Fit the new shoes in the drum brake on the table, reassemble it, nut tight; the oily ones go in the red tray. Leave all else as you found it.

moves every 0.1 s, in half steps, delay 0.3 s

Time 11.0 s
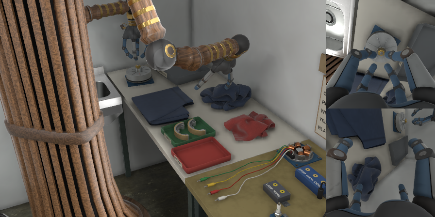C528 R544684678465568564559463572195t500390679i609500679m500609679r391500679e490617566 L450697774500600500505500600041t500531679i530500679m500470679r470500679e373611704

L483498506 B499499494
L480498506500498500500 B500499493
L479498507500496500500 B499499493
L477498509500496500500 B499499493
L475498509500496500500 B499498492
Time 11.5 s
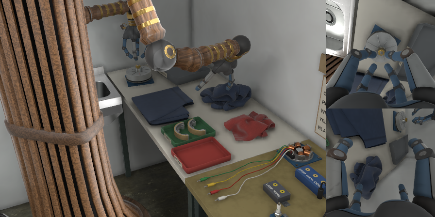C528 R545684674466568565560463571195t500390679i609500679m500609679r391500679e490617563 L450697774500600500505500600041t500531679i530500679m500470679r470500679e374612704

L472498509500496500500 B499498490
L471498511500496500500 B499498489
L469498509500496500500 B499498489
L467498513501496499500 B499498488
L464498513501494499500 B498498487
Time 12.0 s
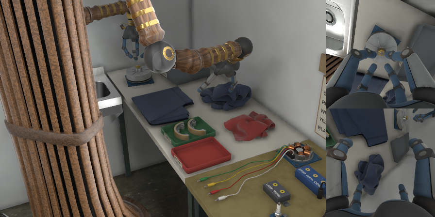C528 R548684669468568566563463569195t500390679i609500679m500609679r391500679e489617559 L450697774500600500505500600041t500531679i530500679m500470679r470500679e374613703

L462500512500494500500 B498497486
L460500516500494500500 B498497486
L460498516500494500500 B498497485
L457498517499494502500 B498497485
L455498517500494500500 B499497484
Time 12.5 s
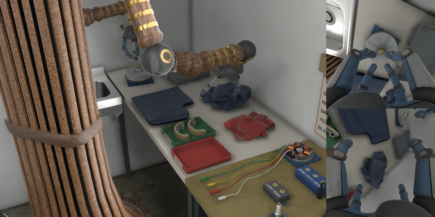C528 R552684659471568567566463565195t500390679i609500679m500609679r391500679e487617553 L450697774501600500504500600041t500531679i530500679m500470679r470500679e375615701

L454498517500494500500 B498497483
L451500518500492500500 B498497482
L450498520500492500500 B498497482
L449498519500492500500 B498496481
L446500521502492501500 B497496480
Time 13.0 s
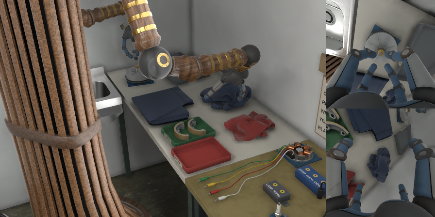C528 R556684648475568569570463562195t500390679i609500679m500609679r391500679e484617546 L450697774500600500505500600041t500531679i530500679m500470679r470500679e376617700

L445500520502492501500 B497496480
L445498521500492500500 B498496480
L444500521500492500500 B498496479
L442498525500492500500 B498496478
L441498525499492502500 B497496478
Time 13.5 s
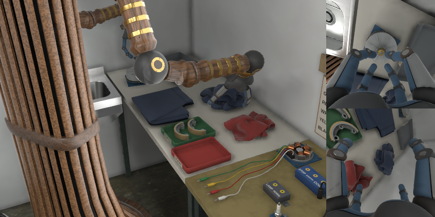C528 R559684634480568570574463556195t500390679i609500679m500609679r391500679e481617537 L450697774500600500504500600041t500531679i530500679m500470679r470500679e379619697

L440500523499492502500 B497496478
L437500522500490500500 B497496478
L436498523500490500500 B497496477
L438498525502492501500 B497496476
L437498525502490501500 B498496476
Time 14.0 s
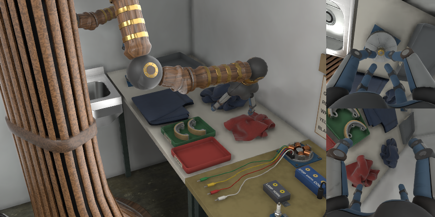C528 R563684618486568572579463550195t500390679i609500679m500609679r391500679e476617528 L450697774500600500505500600041t500531679i530500679m500470679r470500679e382621695

L435500525500490500500 B498495476
L435500528500490500500 B497495476
L436498528500490500500 B497495476
L434498525500490500500 B497496476
L433500526499490502500 B497496475
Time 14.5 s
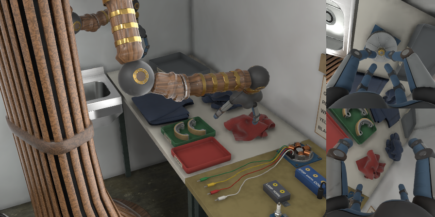C528 R564684600493568573583463542195t500390679i609500679m500609679r391500679e470617518 L450697774501600500505500600041t500531679i530500679m500470679r470500679e386623691

L433500527499490502500 B497495475
L434500529500490500500 B497495475
L433500527502490501500 B497495475
L435498525502490501500 B497496475
L433498526500490500500 B497496475
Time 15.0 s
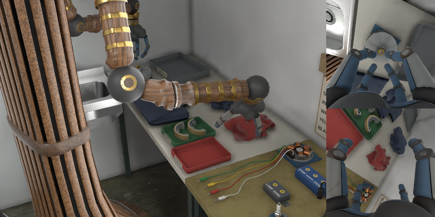C528 R564684581500568573587463534195t500390679i609500679m500609679r391500679e463617508 L450697774500600500504500600041t500531679i530500679m500470679r470500679e390624689

L432500526500490500500 B497495475
L432500528500490502500 B497495475
L435500527500490502500 B497495476
L436498527500492500500 B497496476
L435498526500492500500 B497496476
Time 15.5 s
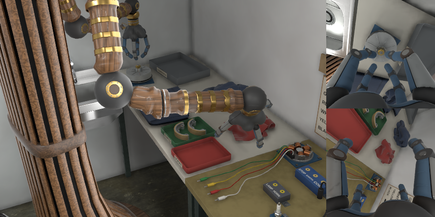C528 R563684562507568573589463526195t500390679i609500679m500609679r391500679e455617500 L450697774501600500504500600041t500531679i530500679m500470679r470500679e395625685

L433500526500490500500 B497495476
L436500526500490500500 B497495476
L437500525502490502500 B497496476
L437500524502490502500 B497496476
L440500526500490500500 B498495477
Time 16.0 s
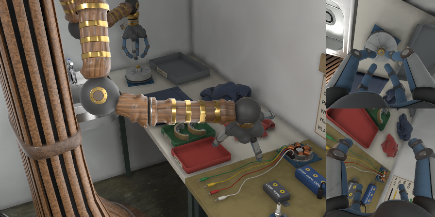C528 R559684544514568572591463517195t500390679i609500679m500609679r391500679e446617492 L450697774501600500505500600041t500531679i530500679m500470679r470500679e399626683

L441498525500492500500 B498496478
L441498524500492500500 B497496478
L442500523500492500500 B497496478
L442498524500490500500 B498496478
L444498523500490500500 B498496479
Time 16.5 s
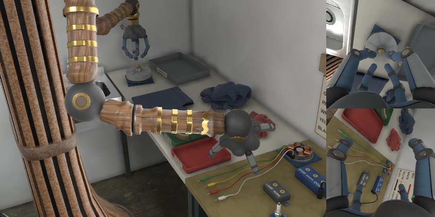C528 R554684526521568570593463508195t500390679i609500679m500609679r391500679e437617485 L450697774500600500505500600041t500531679i530500679m500470679r470500679e404626680

L447500524500492502500 B497496480
L447500522500492502500 B497496480
L447498521502492500500 B498496480
L449498520502494500500 B498497481
L452500519500494500500 B498497482
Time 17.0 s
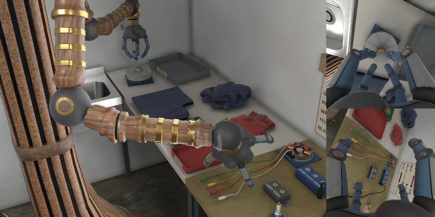C528 R549684512526568568593463501195t500390679i609500679m500609679r391500679e428617480 L450697774500600500504500600041t500531679i530500679m500470679r470500679e409626679

L454500519500492500500 B498497483
L454500518500492500500 B498497483
L456498518500494500500 B498497483
L458498516500494502500 B498497484
L460500515500494502500 B498497486
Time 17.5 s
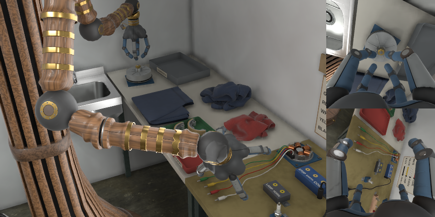C528 R543684500531568566593463495195t500390679i609500679m500609679r391500679e421617476 L450697774501600500504500600041t500531679i530500679m500470679r470500679e413626677

L462500515500494500500 B498497486
L464498515500494500500 B499497486
L466498513500496500500 B499498487
L468500513500496500500 B499498488
L470500513500496500500 B498498489
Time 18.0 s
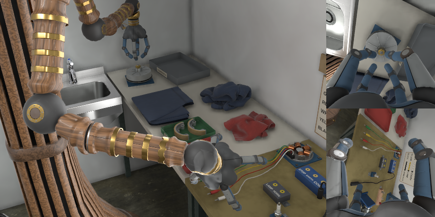C528 R537684489535568564592463489195t500390679i609500679m500609679r391500679e414617473 L450697774500600500504500600041t500531679i530500679m500470679r470500679e416625676

L472498512500496500500 B498498490
L474498510500496500500 B499498491
L476498510500496500500 B499498491
L480500509 B499498492
L481500507502498500500 B499499493
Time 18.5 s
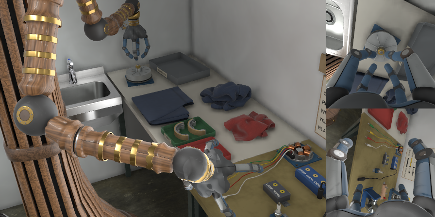C528 R532684482538568563592463485195t500390679i609500679m500609679r391500679e409617471 L450697774500600500505500600041t500531679i530500679m500470679r470500679e418625675

L481498507502496499500 B500499494
L485498506 B500499495
L489498505 B499499496
L490500503 B499500496
L490500501500498500500 B500500497
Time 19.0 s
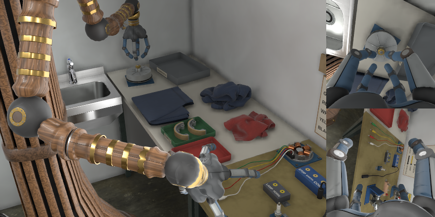C528 R530684478539568562591463483195t500390679i609500679m500609679r391500679e406617470 L450697774501600500505500600041t500531679i530500679m500470679r470500679e420625674

L492498502
B500499499
hold
L498500499
hold
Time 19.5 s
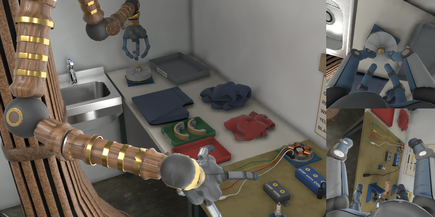C528 R529684476540568561591463482195t500390679i609500679m500609679r391500679e405617470 L450697774500600500505500600041t500531679i530500679m500470679r470500679e420625674

hold
hold
hold
hold
R498498499e499508498 Le500510500
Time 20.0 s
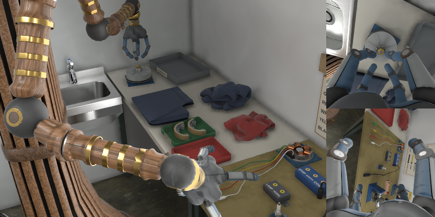C528 R528684476540568561591463482195t500390679i609500679m500609679r391500679e405617470 L451697774500600500505500600041t500531679i530500679m500470679r470500679e420625674

Re497516497 L498496499e500520500
Re494522495 Le500526500
Re496524493 Le501528502
R498496501e496528493 Le503532503
Re495532491 Le504536505
Re495534491 Le502538506
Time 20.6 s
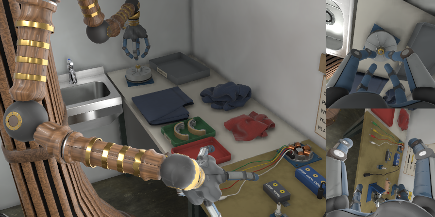C528 R528684476540568561591463482195t500390679i609500679m500609679r391500679e404621469 L451697773500600500505500600041t500531679i530500679m500470679r470500679e420630674

Re495534491 Le502538506
Re497534490 Le504538507
Re497536490 Le504538507
R499500498e498534492 Le503536510
Re500530492 L500500500e503532510
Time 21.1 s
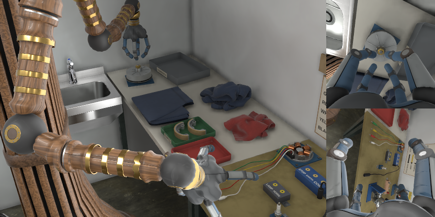C528 R528684476540569561591463482195t500390679i609500679m500609679r391500679e402631467 L451697773500600501505499600041t500531679i530500679m500470679r470500679e420641674

R498500501e500526492 Le502528508
Re498524494 L498500501e504524507
Re501520496 Le504520505
hold
Re501506498 L498500501e501506504
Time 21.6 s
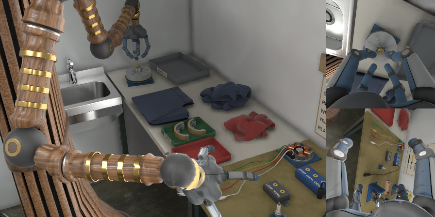C528 R528684476540569561591463482195t500390679i609500679m500609679r391500679e401639465 L451697773500600501505499600041t500531679i530500679m500470679r470500679e421649676

hold
hold
hold
hold
hold
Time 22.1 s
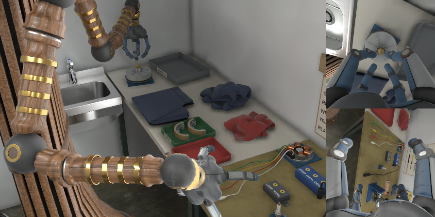C528 R529684476540568561591463482195t500390679i609500679m500609679r391500679e401640464 L451697774500600500505500600041t500531679i530500679m500470679r470500679e421651677

L498500499
L498506499
L498516501
L497532503500502500500
L495544504500504500500
L496548501
L496544501
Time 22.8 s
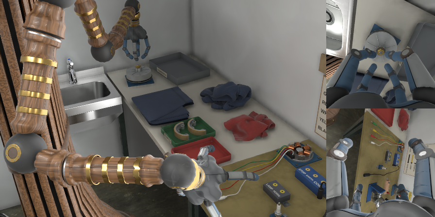C528 R529684476540568561591463482195t500390679i609500679m500609679r391500679e401640464 L451699774500600500505500600041t500531679i530500679m500470679r470500679e421651676

L498532501
R498500499 L498518499t500497500i497500500m500503500r503500500
L498508499t500492500i491500500m500509500r509500500
Lt500488500i488500500m500512500r512500500
L498500501500498500500t500496498i493500497m500507497r507500497
